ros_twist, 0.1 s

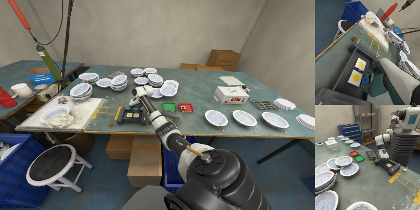R 608 -385 55, 1 -12 -99, 80 60 -7, 10, tips 15 29 124, 15 63 125, 7 44 64, -10 42 57, -22 42 52. Base. Head -45 38. Camera 90 -65 643, 51 -56 -66, -70 -71 5

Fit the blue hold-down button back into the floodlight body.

twist: {linear: {x: 0.003, y: -0.003, z: 0.057}, angular: {x: 0.00, y: 0.00, z: 0.00}}
gripper: {position: 0.000}
thumb: {thumb_x: 0.000, thumb_y: 0.000, thumb_z: 0.000}
index: {index_x: 0.000, index_y: 0.000, index_z: 0.000}
middle: {middle_x: 0.001, middle_y: 0.010, middle_z: -0.003}
ring: {ring_x: -0.010, ring_y: 0.007, ring_z: -0.005}
little: {little_x: 0.000, little_y: 0.000, little_z: 0.000}
cmd_vel: {linear: {x: 0.000, y: 0.000}, angular: {z: 0.00}}
head: {pan: 0.00, tilt: 0.00}
